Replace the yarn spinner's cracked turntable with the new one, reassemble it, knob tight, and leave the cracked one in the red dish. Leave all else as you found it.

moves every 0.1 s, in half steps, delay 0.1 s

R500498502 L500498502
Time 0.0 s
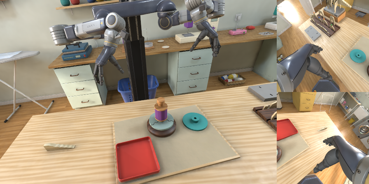C535 R457581399515599498420511441096t515488623i521606624m504606625r487607622l472604602e397536438 L571572426470593478405474519096t515512623i521394624m504394625r487393622l472396602e610536500

R500494502 L500494502
R500480502e502482498 L500480502e498482498
R500462502e502466498 L500462502e498466498
R499452504e502458498 L499452504e498458498
R499452504e502458498 L499452504e498458498
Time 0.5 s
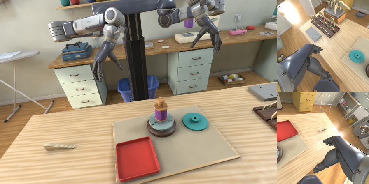C535 R457575399515599498420511441096t515488623i521606624m504606625r487607622l472604602e397532438 L571566426470593479405474519096t515512623i521394624m504394625r487393622l472396602e609532500

R500460502e502460498 L500460502e498460498
R500474502e500468498 L498474502e500468498
hold
hold
hold
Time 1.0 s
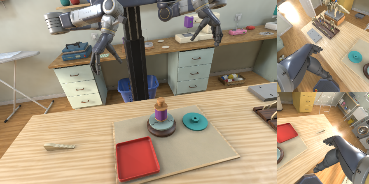C535 R457568399515599498420511441096t515488623i521606624m504606625r487607622l472604602e397523438 L571559426470593479405474519096t515512623i521394624m504394625r487393622l472396602e610522500

hold
hold
L500498502
Le500528488
Le499544482
Le499536485
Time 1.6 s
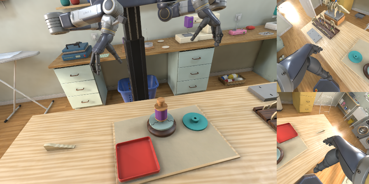C535 R457568399515599498420511441096t515488623i521606624m504606625r487607622l472604602e397523438 L571559426470593479405474519096t515512623i521394624m504394625r487393622l472396602e610528498

R500500502
hold
hold
Re503512496
Re503530493
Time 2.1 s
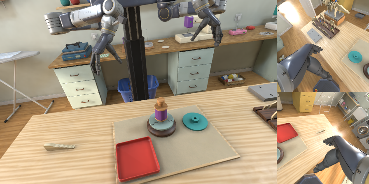C535 R457568399515599498420511441096t515488623i521606624m504606625r487607622l472604602e397523438 L571559426470593479405474519096t515512623i521394624m504394625r487393622l472396602e609530497

Re504540491
Re508530491
hold
hold
hold
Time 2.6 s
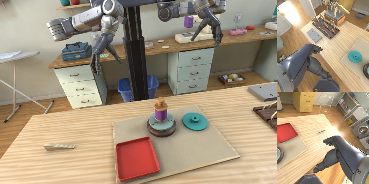C535 R457568399515599498420511441096t515488623i521606624m504606625r487607622l472604602e398530436 L571559426470593479405474519096t515512623i521394624m504394625r487393622l472396602e609529497

B502499499
B510494497
B522487494
B533481491
B541477489
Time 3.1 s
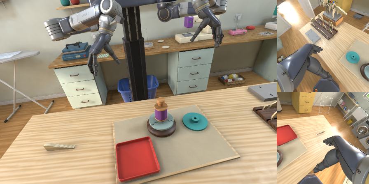C535 R454567394515599497419510442096t515488623i521606624m504606625r487607622l472604602e396530432 L568558419470593478406474520096t515512623i521394624m504394625r487393622l472396602e608530491

B545474488
B544474488
B538478490
B529484492
B518490495
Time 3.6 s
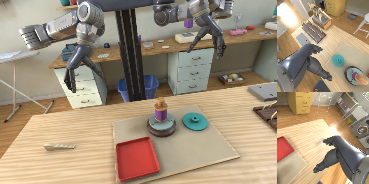C535 R441569367515599497417511445096t515488623i521606624m504606625r487607622l472604602e385530410 L555559388469593481406474524096t515512623i521394624m504394625r487393622l472396602e599529460

hold
hold
R503496506
L502500502
hold
